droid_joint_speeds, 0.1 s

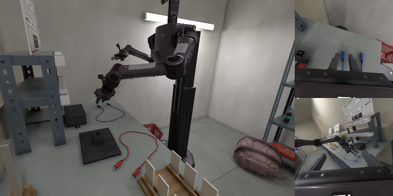R joints -33 43 46 125 -64 44 -118, 374 -247 305, 40 91 -7, 86 -40 -32, 110. L joints 51 41 -67 84 -47 -2 -132, 567 65 47, 27 -62 -73, -92 -39 0, 29. Torso joints 766. Base. Camera 651 1008 374, -38 -87 -31, -92 38 4

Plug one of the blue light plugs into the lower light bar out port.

[-0.01, -0.01, 0.02, 0.02, 0.00, 0.00, 0.00, 0.00, -0.06, -0.11, -0.07, -0.19, 0.12, 0.03, -0.12, 0.74, 0.000, 0.000, 0.000, 0.00]
